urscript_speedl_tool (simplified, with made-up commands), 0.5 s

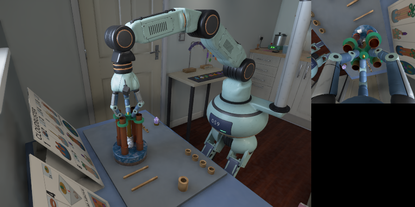R -91 317 589, 6 100 -2, -94 7 32, 21, tips 0 -19 146, 20 12 146, -12 6 145. Base. Camera 509, 1 43 90, 100 -1 0

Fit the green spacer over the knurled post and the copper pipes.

speedl(in_tool([-0.024, -0.007, -0.066, -0.02, 0.01, -0.19]), a=5)
rq_move(197)
set_thumb([0.000, -0.010, 0.000])
set_index([0.004, 0.001, 0.000])
set_middle([-0.016, 0.010, 0.002])
set_base([0.000, 0.000, 0.000])
